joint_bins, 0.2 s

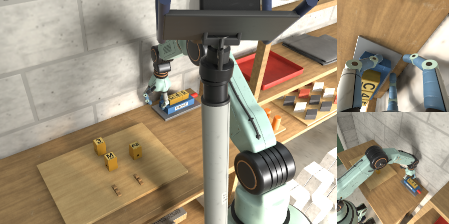R joints 7 40 77 3 48 -8, 595 -68 40, 10 0 -100, 99 -2 10, 53, tips 0 -35 147, 30 17 147, -29 17 147. Torso joints 209. Base. Camera -377 557 904, 64 -45 -62, -56 -83 3

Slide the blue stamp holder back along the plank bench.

131 129 126 129 129 125 95 128 128 128 128 128 128 128 128 128 128 128 128 128
